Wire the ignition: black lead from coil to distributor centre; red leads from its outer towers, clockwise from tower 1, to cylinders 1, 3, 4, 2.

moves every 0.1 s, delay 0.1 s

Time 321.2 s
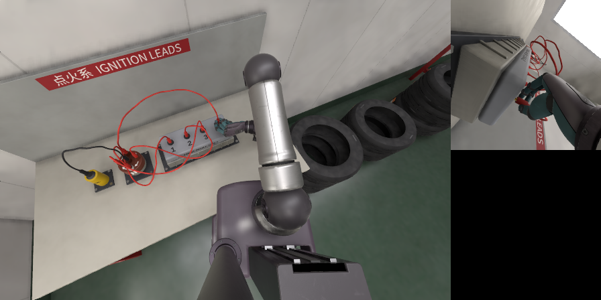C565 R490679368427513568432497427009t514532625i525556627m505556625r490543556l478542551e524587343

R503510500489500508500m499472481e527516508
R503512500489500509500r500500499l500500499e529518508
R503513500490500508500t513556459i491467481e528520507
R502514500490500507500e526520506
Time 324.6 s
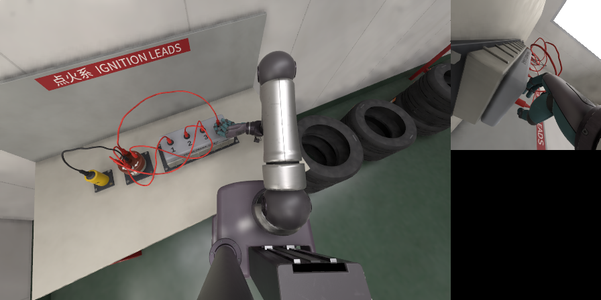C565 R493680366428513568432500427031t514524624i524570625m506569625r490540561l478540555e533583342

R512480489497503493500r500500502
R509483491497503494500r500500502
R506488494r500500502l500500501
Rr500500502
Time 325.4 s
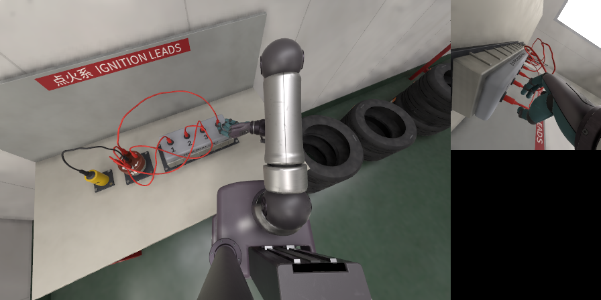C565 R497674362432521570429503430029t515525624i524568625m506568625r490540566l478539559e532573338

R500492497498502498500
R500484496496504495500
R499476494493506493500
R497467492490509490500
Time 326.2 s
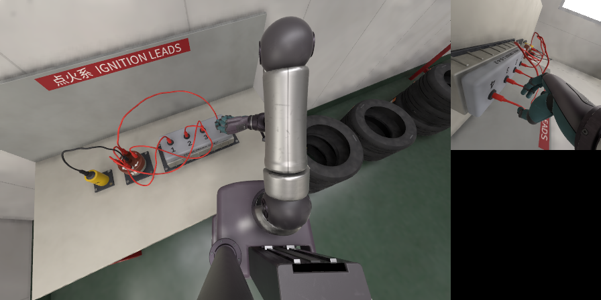C565 R495661360447542574421505439029t515525624i524568625m506568625r490540566l478539560e525548317

R481460488484516486500
R478463489483517488500
R476468490482517489500
R473473491481517491500
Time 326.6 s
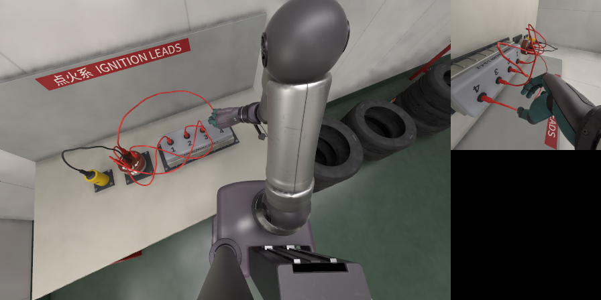C565 R490650357466561572413508452029t515525624i524568625m506568625r490540566l478539560e524534293

R470477492481517493500
R468481493480518494500
R466484494480518496500
R465486495479518496500
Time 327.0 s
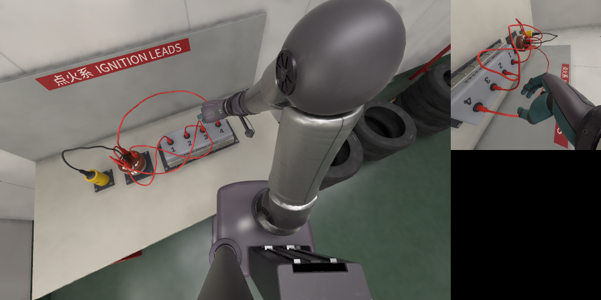C565 R481644354484577562406508466029t515525624i524568625m506568625r490540566l478539560e525530280

R464488495479518497500
R464488495479518497500
R464489495479519498500
R463491495480519498500
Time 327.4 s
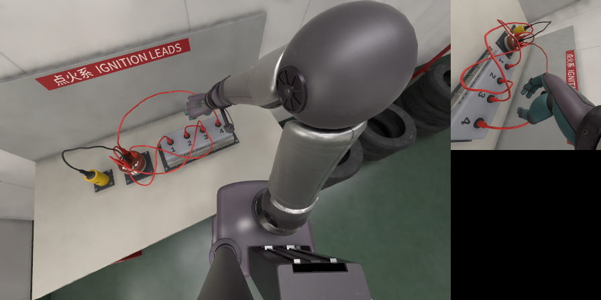C565 R471641352497589546402506482029t515525624i524568625m506568625r490540566l478539560e522530278

R461494495480519500500
R459499496480518501500
R457503496480518503500
R455508496480518505500
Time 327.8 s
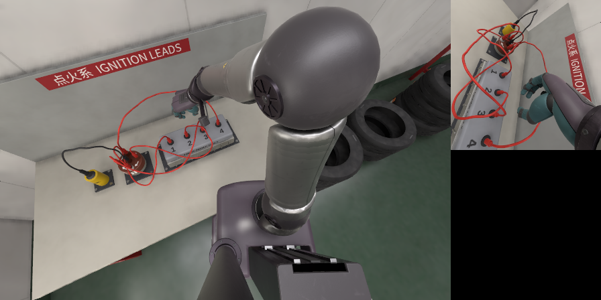C565 R459640350505596526400505500029t515525624i524568625m506568625r490540566l478539560e515532280

R454512495481518506500
R454518496483516506500
R455522495485514505500
R461526496489511504500
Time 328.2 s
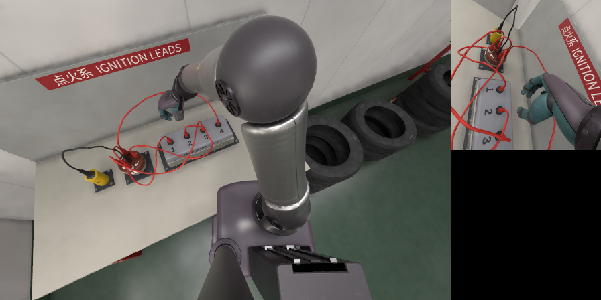C565 R445644349503600506402502517029t515525624i524568625m506568625r490540566l478539560e505537286

R467526496492508503500
R476523497
R484518498
R492512499
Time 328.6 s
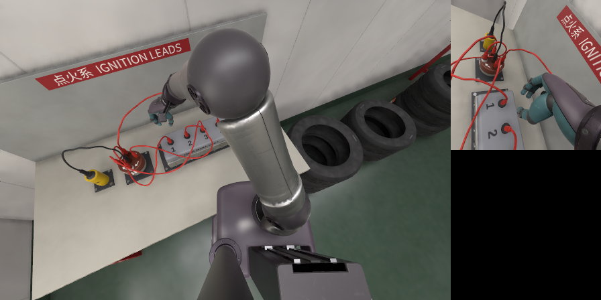C565 R435652347500600497403501526029t515525624i524568625m506568625r490540566l478539560e499542290

hold
R500502499500500501500
hold
hold
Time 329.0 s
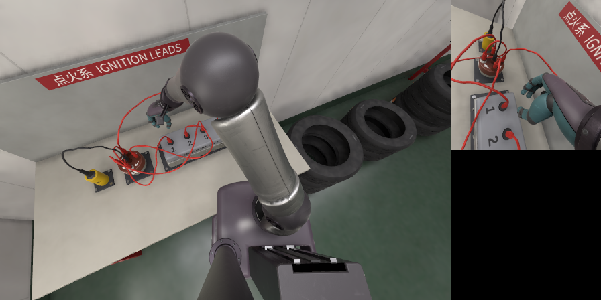C565 R433654347500600497403500526029t515525624i524568625m506568625r490540566l478539560e498543291

hold
R501505497t500503500i500497500m500497500
R500512496t501513497i499494498m500494498r500500499l501500499
R500525493t500503500i500498500m500498500r500500501l501500500
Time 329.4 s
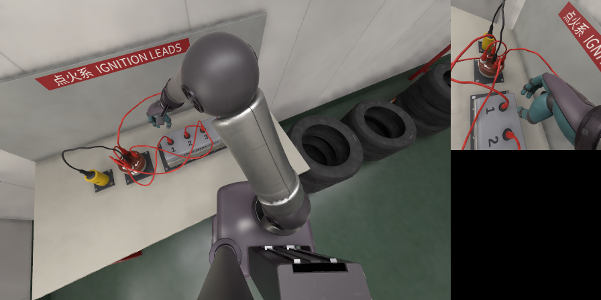C565 R433655347499600497403500526022t515529623i524565625m506566625r490540566l479539559e497543292

R500535491t501514497i499493499m500493498r500500499l500500499
R500540490t503528488i498485495m500485494r500500497l500501498
R501538491t500503500i500498500m500498500r500500499l500501500
R501532492t499485504i501507502m500507503r500500501l500500501
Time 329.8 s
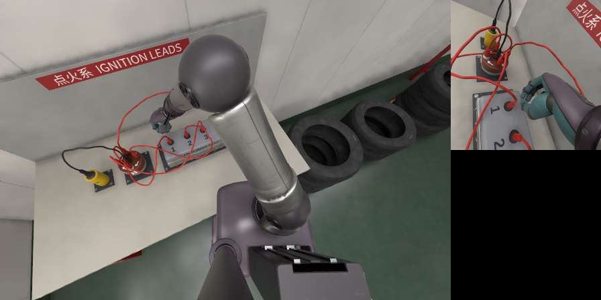C565 R433666345499600497403500526000t516547618i523557623m506555621r490540564l479539558e495547297

R501525494t499481506m500510504
R500517496t499488503
R501511498r500500501
hold
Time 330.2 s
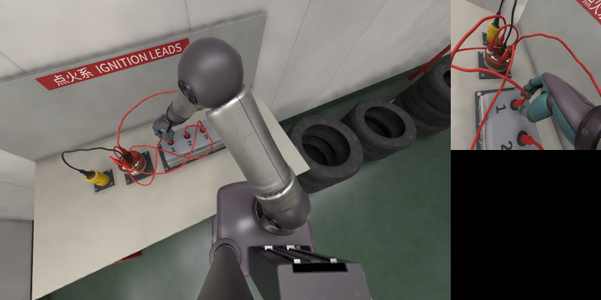C565 R433673343499600497403500526022t515528624i524565625m506565625r490540566l478539559e494550301

R501502499
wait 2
Rt500501500
hold
Rt500506500i500496500m500495500
R501500499
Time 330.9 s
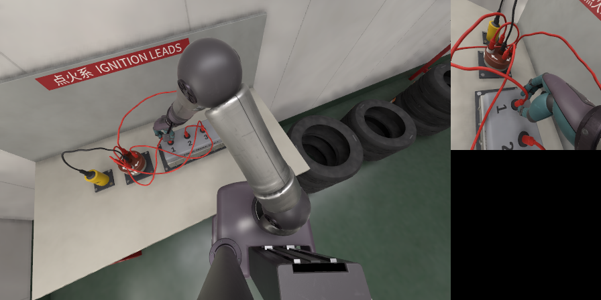C565 R433674343499600497403500526021t515529624i524565625m506565625r490540566l478539559e494550301

R500500500t500505500i500496500m500495500
Rt500504500i500496500m500495500
Rt500504500i500496500m500495500
Rt500504500i500496500m500495500
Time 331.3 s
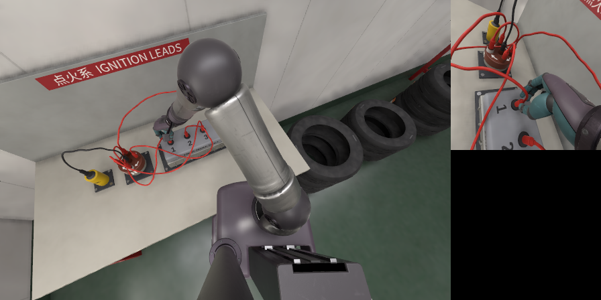C565 R433674344499600497403500526009t515535624i524559625m506558625r490540566l478539559e493551301

Rt500505500i500495500m500495500
Rt500499500i500495500m500495500
Rt500499500i500495500
R501501499i500495500m500500499
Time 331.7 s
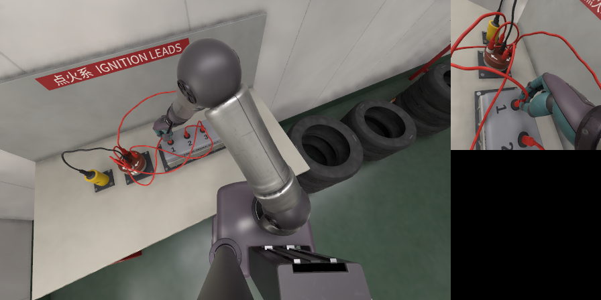C565 R432674344499600497403500526002t515536625i524554626m506553626r490540566l478539559e493551301

R501502499i500495499
R502504499t501507498i499497499m500496499
R501505499t502517494i497494497m499491497r500500497l501500498
R502506499t503525490i496490495m499488495
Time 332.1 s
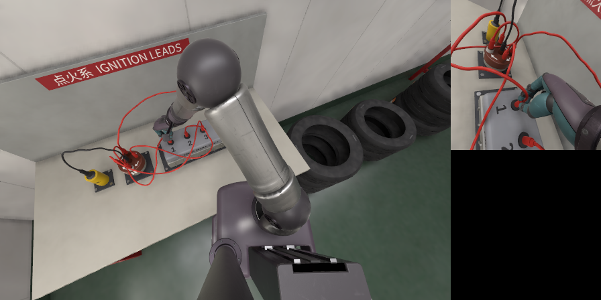C565 R432674344499600497403500526000t515536625i524550625m506552625r490540566l478539559e493551302

R502508498t504530487i496488494m499486493r500500497l501501497
R502510498r500500497
R502510497r500500497l501500498
R503510498r500500497l500500498
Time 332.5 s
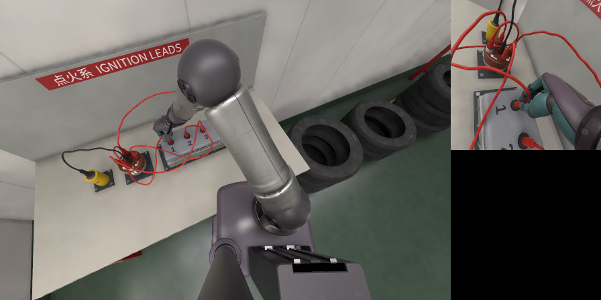C565 R432675344498600497403499526000t513537624i521550625m504551625r490540562l479540556e493552303

R503511499t505529487r500500497l500500498
hold
R503511499r500501497l500501498
hold
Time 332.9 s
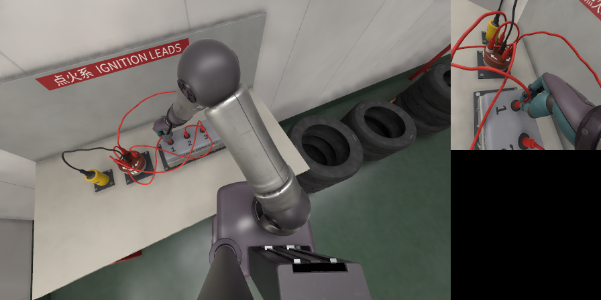C565 R431675344498600498403499526000t513537624i521550625m504551624r490540559l479540553e492552303

hold
R503513499r499501499l500501498
R503514499
R503516499
R503517499r500502499
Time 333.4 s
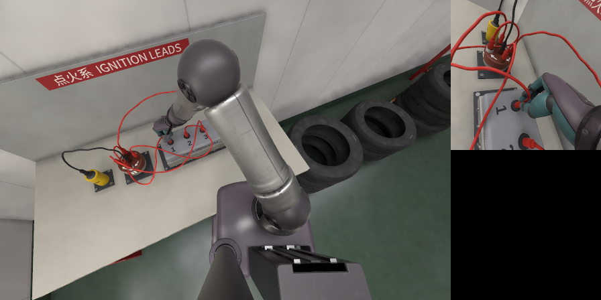C565 R431675345498600498403498526000t513537624i521550625m504550624r490542557l478542551e492552303

hold
hold
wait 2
R504512499
R504508499
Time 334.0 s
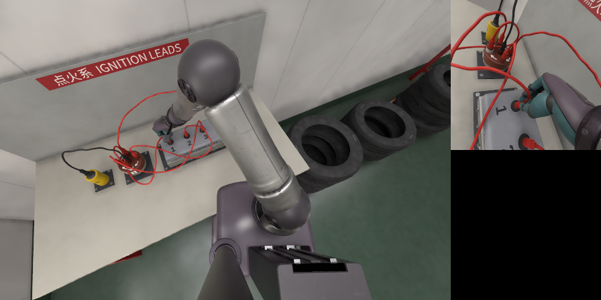C565 R431675345498600498403498526000t514537624i521550625m504550624r490543556l478542551e492552304

R504503499
R504499499
R503498499
hold
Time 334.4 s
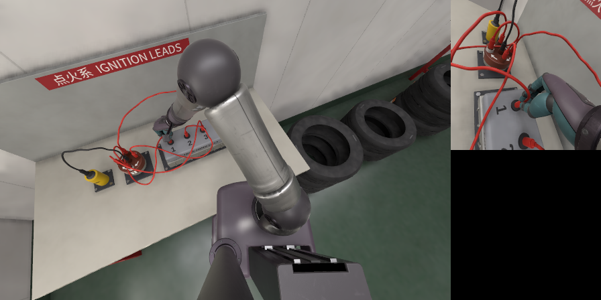C565 R432674344499600497403500526000t514537624i521550625m504551625r490543556l478542551e493551302

hold
hold
Rt504521491i500490496m501491495
Rt503520492i500491496
hold
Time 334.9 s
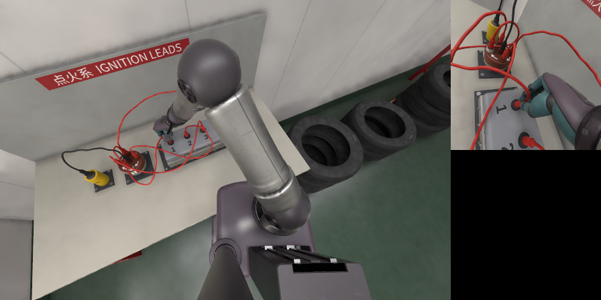C565 R433675344499600497403500526000t514539624i523551625m504547623r490543556l478542551e493551302

R500498499t502509496i499499499m501503500r500499502l500499501
R499497499t501491501i503515502m501518504r500499504l501499503
Rt500479501i502522502m501526504r500497507l501498507
Rt499477502i502524502m501527504r500498507l500499505
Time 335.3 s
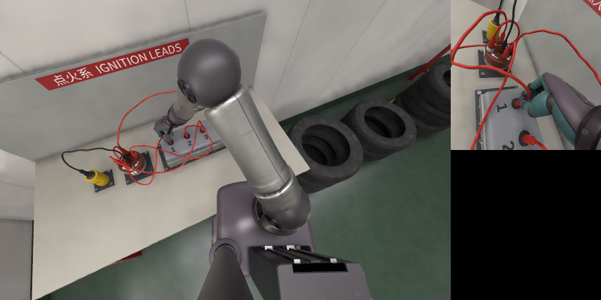C565 R433675344500600497403501526000t516539623i523552624m505549621r490542559l479541553e493551302

R498498499i499521500m502526502r500499505l500499503
Rt500494500i499508499m501510500r500500502l500500502
R502495499i499502500m500502500r500500502
R502492500i500498500m500497500l500500502
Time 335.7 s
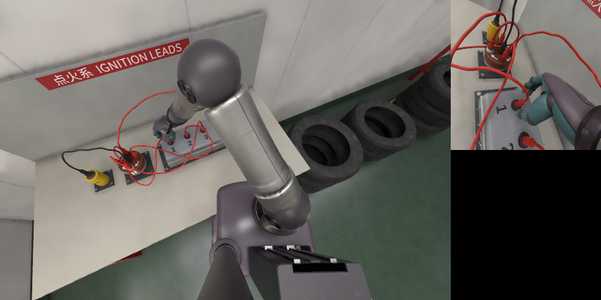C565 R433674344499600497403500526042t515520624i524576625m507578625r490540565l478539558e493551301

R502484501
R503474503i500499500
R506461504501501501500
R511450505501502503500
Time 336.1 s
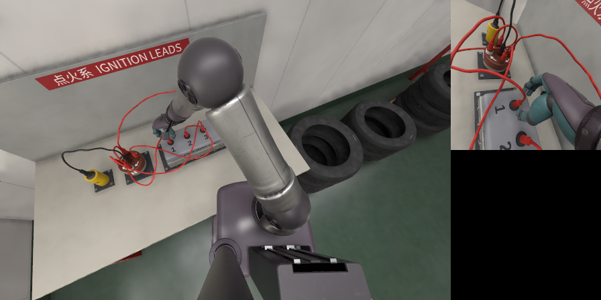C565 R433669344499600497403500526040t515519624i524574625m507575625r490540566l478539559e495548298

R518442504502503506500
R526438502503504508500
R536440500504505512500
R545446499505506515500
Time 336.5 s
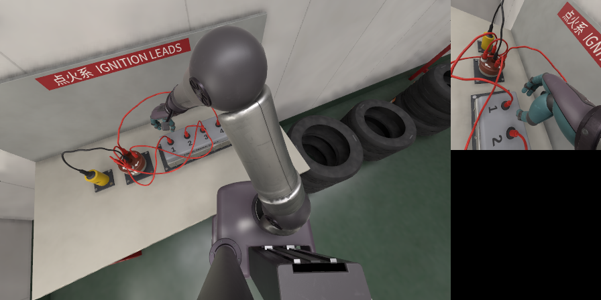C565 R438652346493600499404494529040t515519624i524574625m507575625r490540566l478539559e506538290

R553455500507507518500
R557464501509508519500
R561474503510509520500
R563481504511510521500
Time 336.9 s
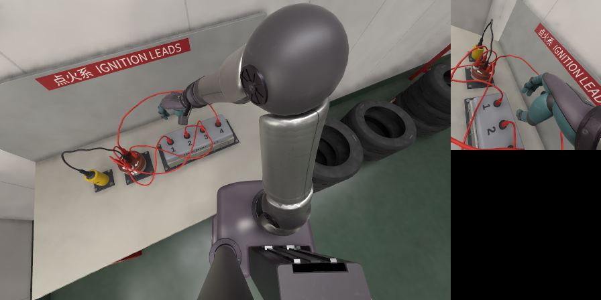C565 R452639347475597507410474534040t515519624i524574625m507575625r490540566l478539559e520532282

R564485506512510521500
R563487507512510520500
R557489506511509518500
R549491505509508516500e503502511
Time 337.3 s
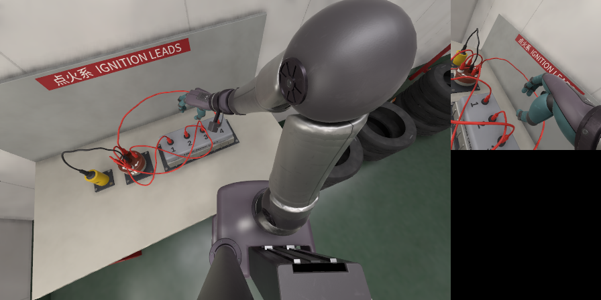C565 R469634349457588521421452539040t515519624i524574625m507575625r490540566l478539559e526530281

R537494503507506512500
R526496502505504508500
R515498501503502505500
hold
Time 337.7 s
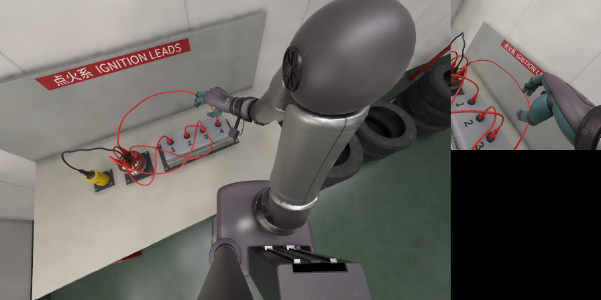C565 R480632351448580530431440539040t515519624i524574625m507575625r490540566l478539559e526531284

R504499500
hold
hold
hold
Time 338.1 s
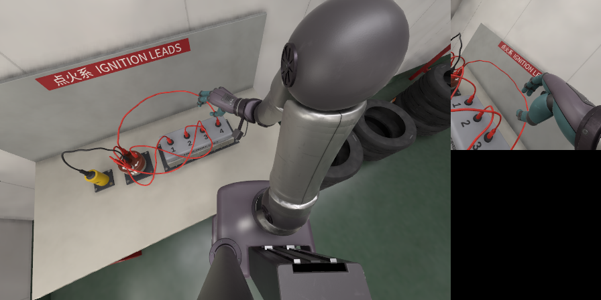C565 R481631351447579531432438539040t515519624i524574625m507575625r490540566l478539559e526531285

hold
hold
hold
hold
